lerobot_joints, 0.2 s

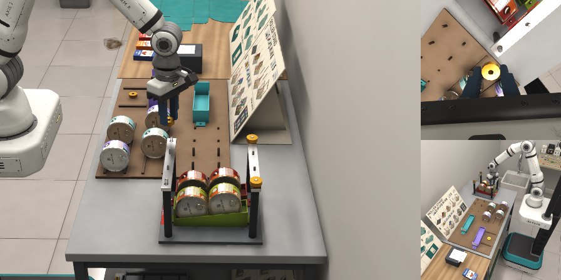R joints 6 20 117 0 44 -148, 511 -50 226, 0 0 -100, -62 -79 0, 29. Torso joints 610. Base. Camera 616 -1439 1044, 0 84 -54, 100 0 1
{"j1.pos": 6.3, "j2.pos": 20.1, "j3.pos": 116.6, "j4.pos": 0.1, "j5.pos": 43.5, "j6.pos": -148.2, "grip.pos": 26, "t1.pos": 609.9, "forward.pos": 0.0, "left.pos": 0.0, "turn_left.pos": 0.0}

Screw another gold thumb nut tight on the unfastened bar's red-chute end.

{"j1.pos": 9.7, "j2.pos": 21.1, "j3.pos": 114.8, "j4.pos": 0.0, "j5.pos": 44.3, "j6.pos": -155.0, "grip.pos": 21, "t1.pos": 609.9, "forward.pos": 0.0, "left.pos": 0.0, "turn_left.pos": 0.0}
